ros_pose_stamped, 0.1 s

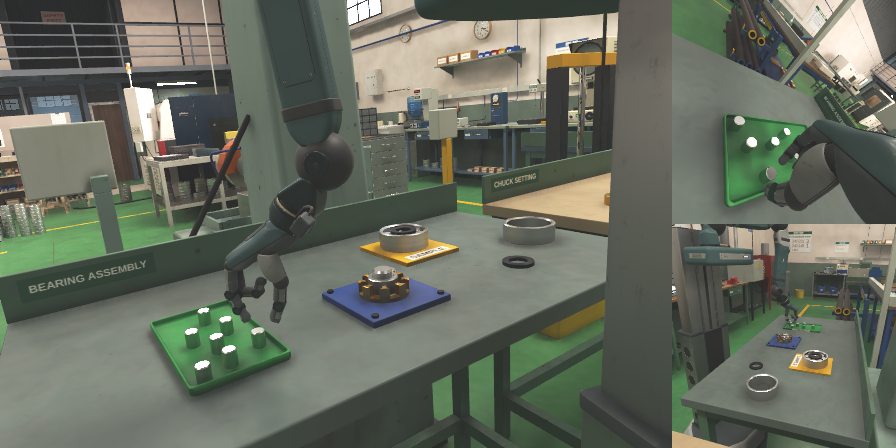R 270 391 55, 0 0 -100, 50 86 0, 17, tips 15 24 124, 16 70 125, 6 43 74. Base. Camera -348 425 318, 94 -24 -23, -27 -96 -9
pose: {position: {x: 0.2697, y: 0.3912, z: 0.0551}, orientation: {x: -0.260, y: -0.966, z: 0.002, w: 0.001}}
gripper: {position: 0.0171}
thumb: {thumb_x: 0.0147, thumb_y: 0.0244, thumb_z: 0.1238}
index: {index_x: 0.0155, index_y: 0.0696, index_z: 0.1252}
middle: {middle_x: 0.0063, middle_y: 0.0434, middle_z: 0.0740}
base: {forward: 0.0000, left: 0.0000, turn_left: 0.000}

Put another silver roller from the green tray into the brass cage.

pose: {position: {x: 0.2706, y: 0.3920, z: 0.0537}, orientation: {x: -0.260, y: -0.966, z: 0.002, w: 0.001}}
gripper: {position: 0.0172}
thumb: {thumb_x: 0.0149, thumb_y: 0.0242, thumb_z: 0.1239}
index: {index_x: 0.0154, index_y: 0.0686, index_z: 0.1252}
middle: {middle_x: 0.0060, middle_y: 0.0440, middle_z: 0.0742}
base: {forward: -0.0001, left: 0.0000, turn_left: 0.000}
